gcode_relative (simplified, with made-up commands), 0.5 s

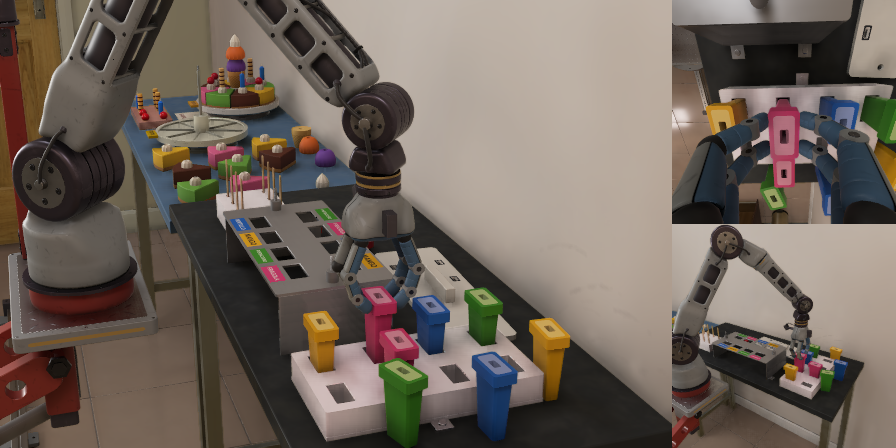R 656 -328 127, 0 0 -100, 100 0 0, 28, tips 18 -22 146, 18 23 146, -18 22 146, -18 -22 146. Camera 222 -1509 698, 28 89 -35, 95 -31 -1

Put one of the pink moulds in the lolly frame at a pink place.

G91 G1 X2.1 Y40.5 Z96.5 A0.0 B0.0 C0.0 S13.5
